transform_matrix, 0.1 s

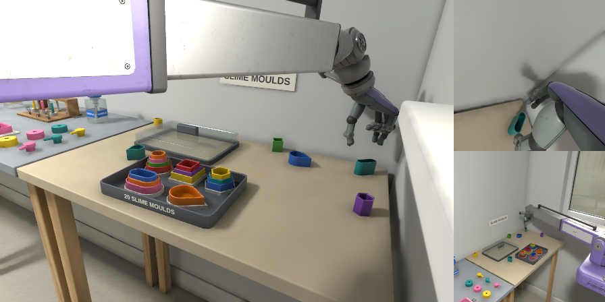R 887 -319 87, 0 0 -100, 66 -76 0, 59, tips 15 10 122, 24 84 123, 7 84 123, -9 31 79, -18 32 70. Base. Camera 182 -326 293, 82 44 -37, 49 -87 3
matrix: 0.756 0.655 -0.001 0.887 0.655 -0.756 -0.004 -0.319 -0.003 0.003 -1.000 0.087; gripper: 0.059; thumb: 0.015 0.010 0.122; index: 0.024 0.084 0.123; middle: 0.007 0.084 0.123; ring: -0.009 0.031 0.079; little: -0.018 0.032 0.070
base: 0.000 0.000 0.000

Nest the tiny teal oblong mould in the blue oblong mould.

matrix: 0.755 0.655 0.000 0.887 0.655 -0.755 -0.004 -0.324 -0.003 0.003 -1.000 0.086; gripper: 0.060; thumb: 0.015 0.009 0.122; middle: 0.007 0.085 0.123; ring: -0.009 0.031 0.078
